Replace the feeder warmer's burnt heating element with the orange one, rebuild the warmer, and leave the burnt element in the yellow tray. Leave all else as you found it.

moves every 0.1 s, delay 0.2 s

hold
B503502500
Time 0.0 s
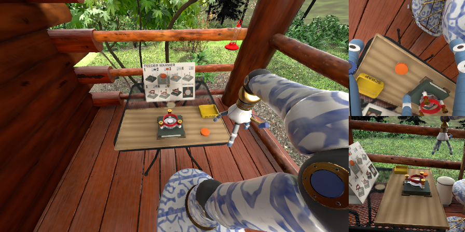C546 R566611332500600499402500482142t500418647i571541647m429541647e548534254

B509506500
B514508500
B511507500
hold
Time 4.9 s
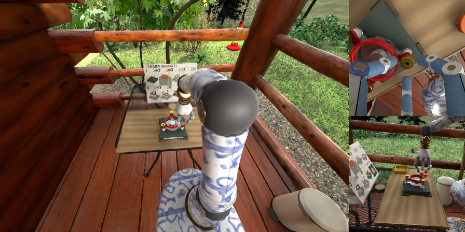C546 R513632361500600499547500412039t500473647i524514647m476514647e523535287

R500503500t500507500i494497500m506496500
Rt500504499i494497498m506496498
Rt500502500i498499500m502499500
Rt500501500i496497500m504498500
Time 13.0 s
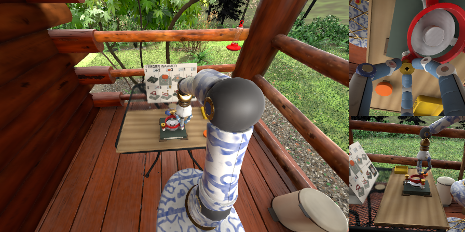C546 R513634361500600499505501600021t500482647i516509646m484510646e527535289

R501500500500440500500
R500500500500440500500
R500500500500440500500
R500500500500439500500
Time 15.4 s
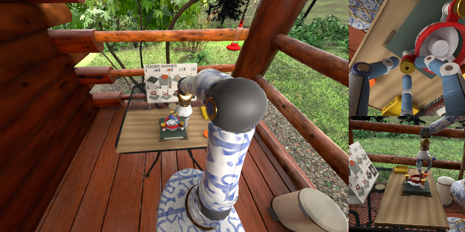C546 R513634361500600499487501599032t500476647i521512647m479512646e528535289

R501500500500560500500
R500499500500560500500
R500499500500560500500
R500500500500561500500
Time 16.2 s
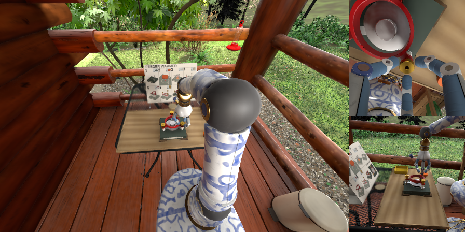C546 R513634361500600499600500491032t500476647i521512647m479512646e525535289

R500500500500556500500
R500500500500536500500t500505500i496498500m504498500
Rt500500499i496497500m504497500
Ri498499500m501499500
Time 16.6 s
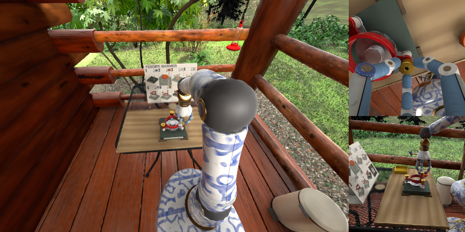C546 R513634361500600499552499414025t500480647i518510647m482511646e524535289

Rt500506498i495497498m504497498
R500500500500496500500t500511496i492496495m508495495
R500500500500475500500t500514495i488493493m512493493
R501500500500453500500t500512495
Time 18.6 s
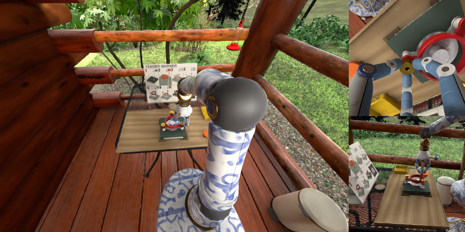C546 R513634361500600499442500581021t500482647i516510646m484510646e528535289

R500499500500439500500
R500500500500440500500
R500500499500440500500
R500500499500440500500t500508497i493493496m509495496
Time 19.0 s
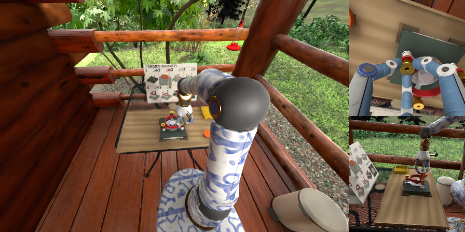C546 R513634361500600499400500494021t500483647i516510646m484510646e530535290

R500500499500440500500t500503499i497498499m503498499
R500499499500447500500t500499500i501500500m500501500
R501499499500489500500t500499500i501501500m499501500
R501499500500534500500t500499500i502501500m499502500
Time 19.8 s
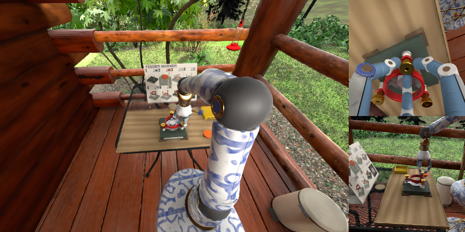C546 R513634361500600499417499445026t500480647i517511646m482511646e530535290

R500500500500561500500i501500500
R500500500500560500500t500499500i501500500
R500500500500560500500
R500500500500560500500m499500500
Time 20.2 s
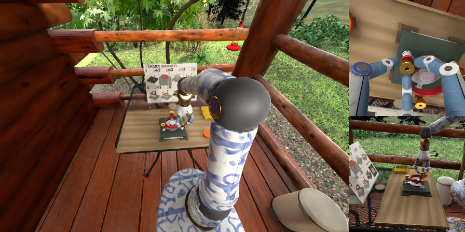C546 R513634361500600499405500531031t500476646i519512646m480512646e529535289

R500499500500560500500i501500500
R500499500500560500500
R500500500500561500500
R500500500500561500500
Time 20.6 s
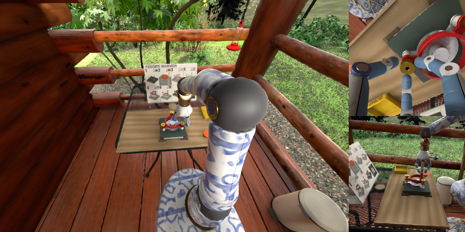C546 R513633361500600499465501593031t500476646i520512646m479512646e528535289

R500500500500560501500
R500500500500560501500
R500500500500560500500
R500500500500560500500
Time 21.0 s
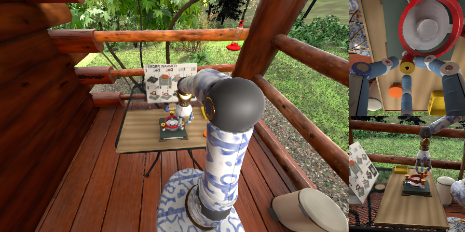C546 R513634361500600499560501580032t500476646i521512646m479512646e527535289

R500500500500561500500
R500500500500561500500
R500500500500560500500
R500501500500560500500t500502500i498499500m502499500
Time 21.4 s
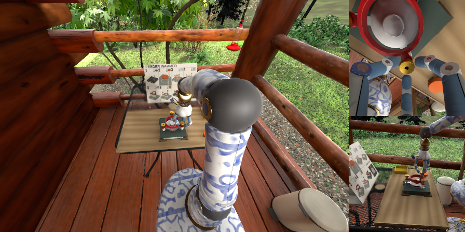C546 R513634361500600499599501513032t500476646i521512646m479512646e526535289

R500501500500560500500t500505500i496498500m504498500
R500500499500556500500
R500500499500535500500t500505500i496498500m504498500
R500500500500513500500t500499500i496498500m504498500
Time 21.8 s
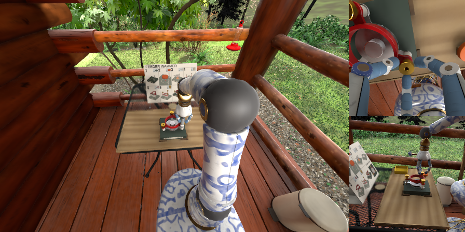C546 R513634361500600499572500431029t500478646i520511646m480511646e524535289

Rt500499500i500501500m504498500
Rt500504498i496498498m503498498
R500500500500496500500t500509497i492495496m508496496
R500500500500475500500t500506498i494497497m505497497
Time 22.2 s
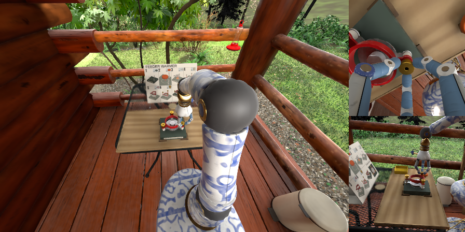C546 R513634361500600500547500412024t500479647i517510647m484510647e524535288

R500500500500452500500t500505498i493496497m506497497
R500499500500442500500t500506497i492495496m507496496
R500499500500440500500t500507497i491494496m509495496
R500499499500439500500t500508497i490494495m510495495
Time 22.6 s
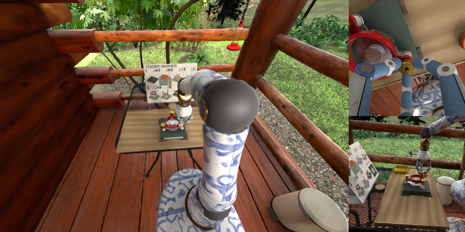C546 R513634361500600499575500434022t500481646i516510646m484509646e524535289

R500499499500439500500t500509496i489493494m511494494
R500500499500440500500i488493494m511494494
R500499500500440500500
R500499499500439500500
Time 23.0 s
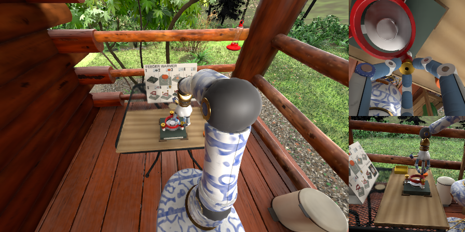C546 R513634361500600499598500518021t500481646i516510646m485509646e526535289

R501499499500439500500
R501499500500440500500
R501499500500440500500
R501499499500440500500
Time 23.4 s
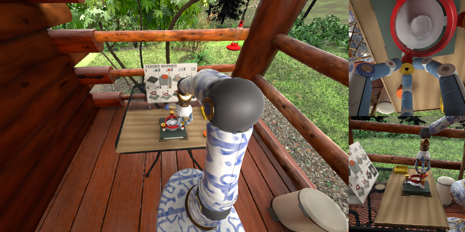C546 R513634361500600499548501588021t500482646i516510646m485509646e527535289

R501499499500440500500
R500499500500439500500
R500500500500439500500
R501499500500440500500
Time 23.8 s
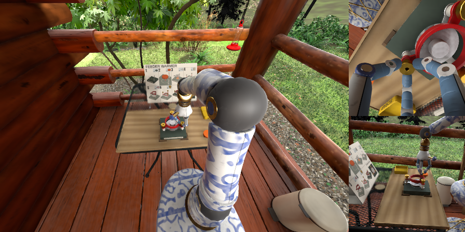C546 R513634361500600499461501592021t500482646i516510646m484510646e528535289

R501499500500440500500
R501500500500440500500
R500499500500440499500
R500499500501439500500
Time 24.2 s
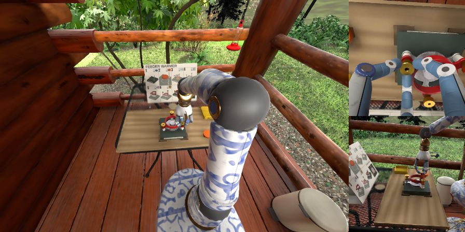C546 R513634361499600499401500516021t500482646i516510646m484509646e530535290

R500500500500439500500t500506498i491494496m509496496
R500499500500440500500t500502499i497498499m503499499
R500499500500448500500t500499500i501500500m500501500
R500499500501489500500i501501500m499501500
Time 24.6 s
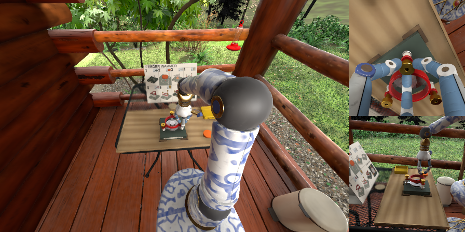C546 R513634361500600499419499442021t500482646i515510646m484509646e530535290

R500498500500534500500t500499500i502501500m499501500
R500498499500556500500t500498500i502501500m498501500
R501500500500560500500
R500500500500561500500t500498499
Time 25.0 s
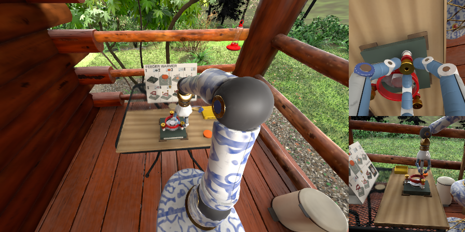C546 R513633361500600499431499428025t500480646i517511646m482511646e531535290

R500500500500561500500t500499500i501501500
R500500500500560500500t500498500i502500500m499500500
R500500500500560500500
R500500500500561500500m499501500
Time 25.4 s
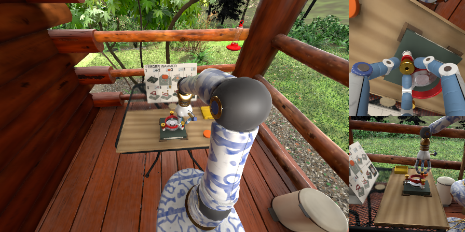C546 R513633361500600499400500509029t500478646i519512647m481511646e530535289

R500499500500561501500
R500500500500560501500
R500500500500560500500
R500500500500560500500
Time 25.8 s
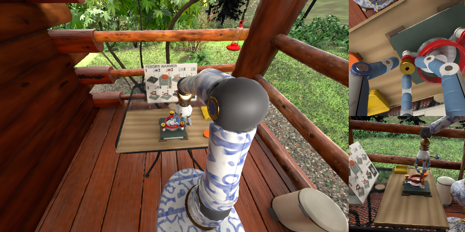C546 R513633361500600499445500584031t500476646i520512647m480512646e528535289

R500500500500560500500
R500500500500560500500t500500501
R500500500500561500500
R500499500500561500500
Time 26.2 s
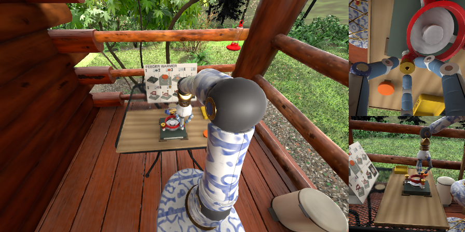C546 R513633361500600499530501595031t500476646i520512647m480512647e527535289

R500499500500560500500
R500500500500560500500
R500500500500560500500
R500501500500560500500
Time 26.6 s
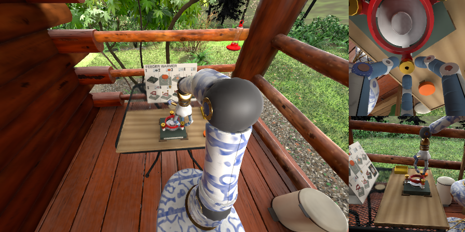C546 R513633361500600499594500535031t500476647i520512647m480512647e526535289

R500501500501560500500t500504500i498498500m502498500
R500501500501561500500t500506500i496497500m504497500
R500500499500557500500t500506500
R500500499499535500500t500505500i495498500m504498500
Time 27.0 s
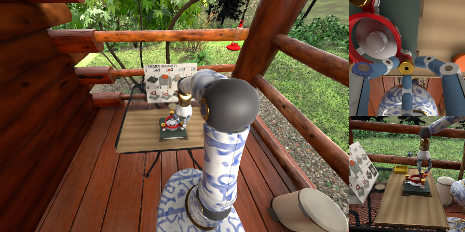C546 R513634361500600499586500449031t500477647i520512647m480512647e525535289

R501500500500513500500t500502499i498499500
R501500500t500506497i495497497m505497497
Rt500510495i491495495m509495495
R501500500500495500500t500512494i488493493m512493493
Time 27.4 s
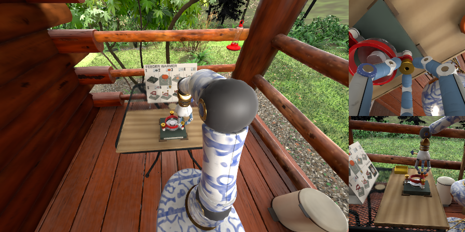C546 R513634361500600499547500412023t500480648i517510647m483510647e524535288

R501499500500474500500
R501499500500452500500t500511495
R501499500500441500500m512495494
R501499500500439500500
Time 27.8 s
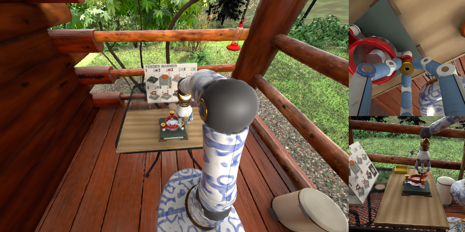C546 R513634361500600499560500420021t500482647i516510646m484508646e524535289

R501499500500439500500
R501499500500438500500
R500499500501438500500i490491495m512496495
R500499500501439500500
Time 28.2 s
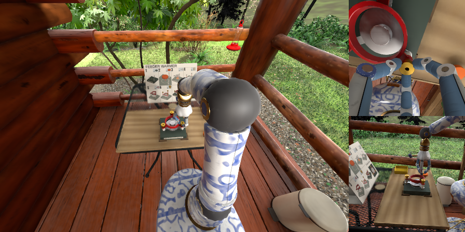C546 R513634361500600499600500494021t500482647i515510646m484508646e526535289

R501499500500439500500
R500499500500440500500
R500499500500440500500
R500499500500440500500
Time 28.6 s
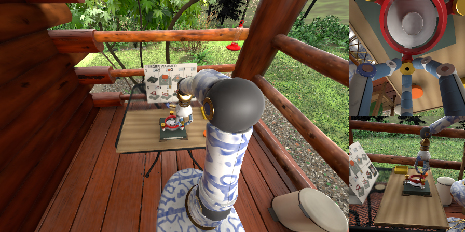C546 R513634361500600499566501575021t500482646i516509646m484509646e527535289

R500499500500439500500i488491493
R500499500500439500500
R500499500500439499500
R500499499500440499500
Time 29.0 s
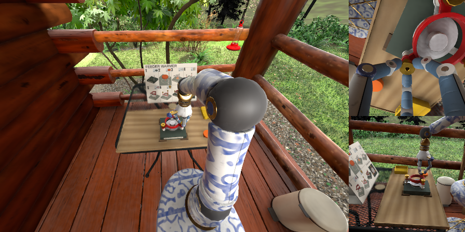C546 R513634361500600499483501599021t500482646i516509647m484509646e528535289

R500499499500440500500
R500499499500440500500
R500499499500439500500
R500499499500439500500
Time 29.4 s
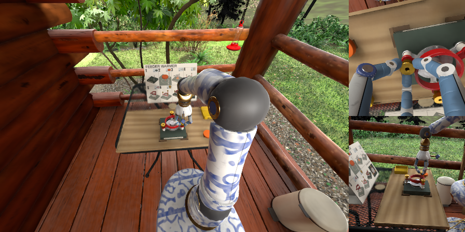C546 R513634361500600499412500548021t500482646i516510646m484509646e529535289

R500499499500440500500
R500499499500440499500
R500500499500440499500
R501500499500439500500
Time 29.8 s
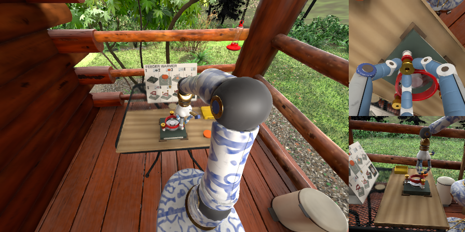C546 R513634361500600499413499452021t500482646i516509646m484509646e531535290

R501498499500439500500
R500497500500444500500
R500498500500465500500
R501499500500487500500
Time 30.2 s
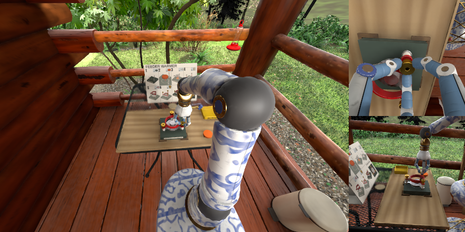C546 R513633361500600499483499401020t500482646i516509646m484509646e532535290

hold
Rt500506497i492493495m508497496
R500498499500501500500t500508497i491492494m510496495
R500491499500504500500t500509497i489491494m511495495
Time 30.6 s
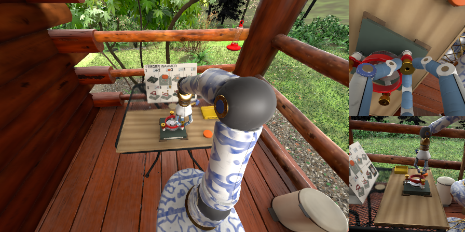C546 R513633361500600499504499400021t500482646i516509646m484509646e532535290

R501482500500511500500t500510496i488492493m511495495
R504477501500528500500m510495495
R507478501500545500500t500509496i489493494m508495496
R514484502500553500500t500510495i487493493m510494495
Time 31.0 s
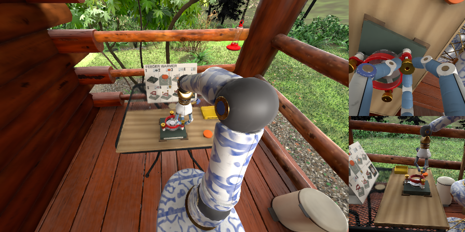C546 R513629361500600500497500400021t500482647i517508646m485509646e532535288

R520491502499554500500i487492493
R523498503499554500500
R524504503500554500500t500510496
R522511502500553500500
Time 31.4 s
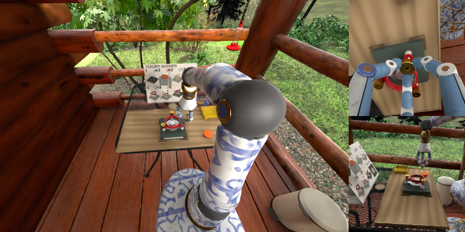C546 R519622361500600499431499427020t500482647i517509646m485509646e532534285

R520515502500553500500
R516519502500554500500
R513521501500554500500
R510522501500554499500
